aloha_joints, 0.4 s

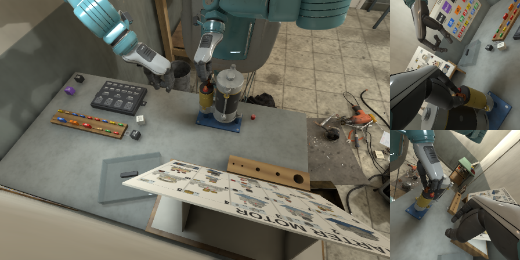R joints 111 44 -95 95 121 -62 -37, 494 -125 262, 0 0 -100, 11 99 0, 10, tips 15 29 124, 16 64 125, 6 44 74. L joints 113 2 -100 126 60 -101 108, 373 -19 204, 16 20 -97, -97 22 -11, 2, tips 15 -34 125, 16 -59 126, 6 -44 74. Torso joints 289. Base. Camera 847 83 668, -49 -16 -85, -26 97 -4
[1.968, 0.031, -1.749, 2.207, 1.046, -1.761, 1.885, 0.02, 0.015, -0.034, 0.125, 0.016, -0.059, 0.126, 0.006, -0.044, 0.074, 1.934, 0.763, -1.660, 1.659, 2.114, -1.089, -0.653, 0.10, 0.015, 0.029, 0.124, 0.016, 0.064, 0.125, 0.006, 0.044, 0.074, 0.289, 0.000, 0.000, 0.000]

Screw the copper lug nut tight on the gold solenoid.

[1.997, 0.341, -1.755, 2.225, 1.158, -1.112, 0.882, 0.00, 0.017, -0.049, 0.120, 0.018, -0.044, 0.120, 0.006, -0.044, 0.070, 1.935, 0.763, -1.660, 1.659, 2.114, -1.090, -0.653, 0.10, 0.015, 0.030, 0.125, 0.015, 0.064, 0.125, 0.006, 0.044, 0.074, 0.290, 0.000, 0.000, 0.000]
